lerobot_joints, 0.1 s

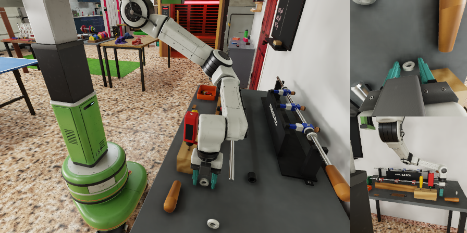R joints -7 61 102 82 -62 -76 9, 671 -313 839, 0 0 -100, -100 1 0, 50. Torso joints 545. Base. Camera 693 -782 1366, -23 83 -50, 96 26 0
{"j1.pos": -7.1, "j2.pos": 61.2, "j3.pos": 101.7, "j4.pos": 81.8, "j5.pos": -62.2, "j6.pos": -75.8, "j7.pos": 9.1, "grip.pos": 53, "t1.pos": 545.0, "forward.pos": 0.0, "left.pos": 0.0, "turn_left.pos": 0.0}

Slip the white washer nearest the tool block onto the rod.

{"j1.pos": -7.1, "j2.pos": 61.2, "j3.pos": 101.7, "j4.pos": 81.8, "j5.pos": -62.2, "j6.pos": -75.7, "j7.pos": 9.2, "grip.pos": 27, "t1.pos": 545.1, "forward.pos": 0.0, "left.pos": 0.0, "turn_left.pos": 0.0}
